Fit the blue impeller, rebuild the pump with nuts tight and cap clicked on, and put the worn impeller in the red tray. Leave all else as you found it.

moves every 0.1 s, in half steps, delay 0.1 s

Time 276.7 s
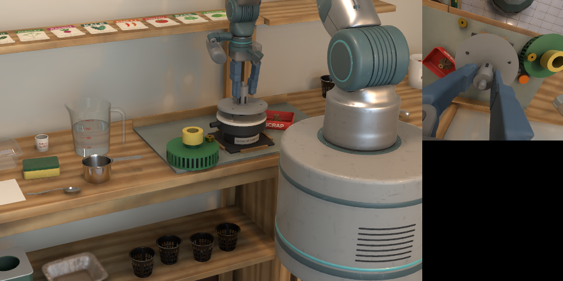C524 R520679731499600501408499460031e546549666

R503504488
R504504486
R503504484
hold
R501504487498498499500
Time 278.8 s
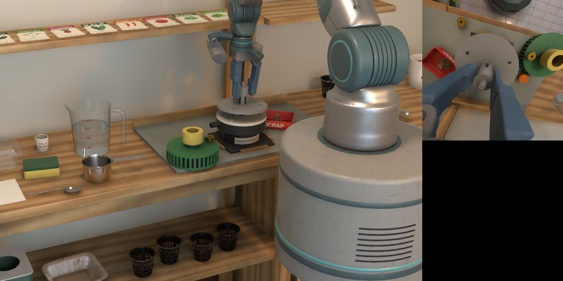C524 R520679731497600501408498461031e546549666

hold
R495502496
R493502495
R492502494
R490502493
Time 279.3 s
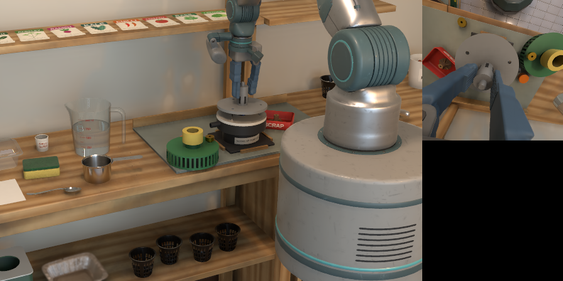C524 R520679731498600502408499461031e545549666

R489504495
R490502498499500502500
R494502498499502502500
R496498494498502504500
R498500495499502502500
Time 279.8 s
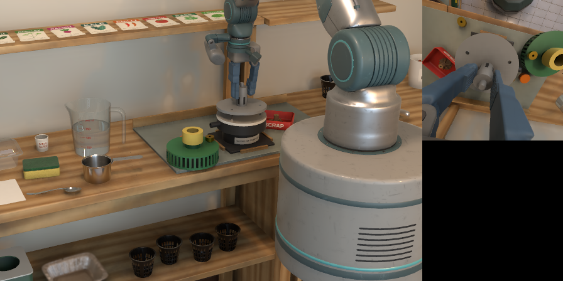C524 R519680732500600502407500462031e545550666

R500500496500502500500
R502500496501504498500
R502500496503504499500
R502502496503502499500
R503500499500500500500
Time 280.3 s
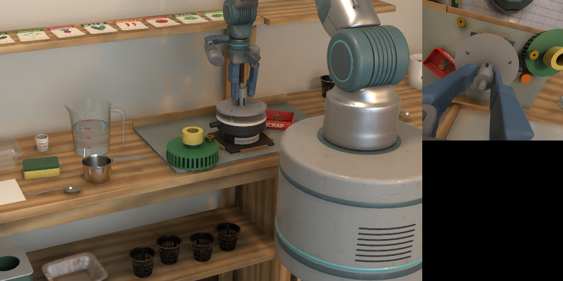C524 R519681732500600504407502463031e544550665

R503500499500498500500
R503500499502498501500
R501502498502498501500
R500502500
R503504499
